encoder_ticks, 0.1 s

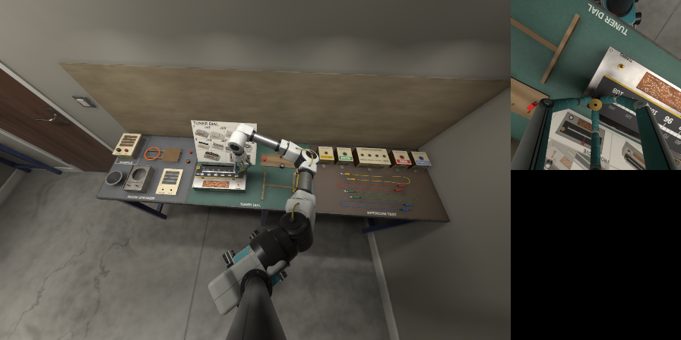R joints 58 54 -54 99 -107 102 166, 503 -260 116, 0 0 -100, 63 78 0, 19, tips 0 -16 199, 13 8 199, -15 7 199. Torso joints 436. Base. Head -35 62. Camera 35 -46 1079, 38 -26 -89, -57 -82 0
2711,2658,1438,3172,827,3205,3940,19,0,-16,199,13,8,199,-15,7,199,436,0,0,2048,1653,2755

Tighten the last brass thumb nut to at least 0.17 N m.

2726,2662,1418,3169,838,3196,3667,20,0,-17,199,14,8,199,-15,8,199,436,0,0,2048,1655,2755
